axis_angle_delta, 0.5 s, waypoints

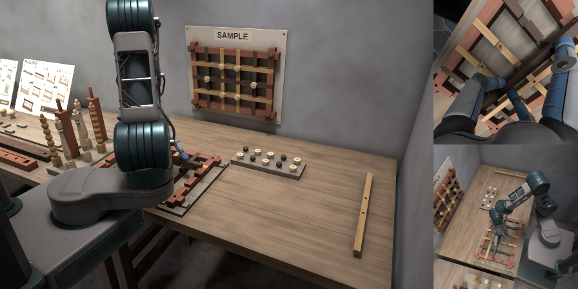R 388 88 879, -7 -2 -100, 99 11 -7, 9, tips 0 -14 156, 118 0 143, 0 14 156, -118 0 143. Base. Camera -240 -612 1410, 71 51 -48, 56 -82 -3

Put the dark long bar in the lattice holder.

position: -1.1 1.0 -1.3; rotation: 0.60 0.72 0.35 0.4; gripper: 0.0; thumb: 0.0 2.8 -1.9; index: -0.7 0.0 0.5; middle: 0.0 -4.0 -3.3; ring: 0.6 0.0 0.5
base: 0.0 0.0 0.0
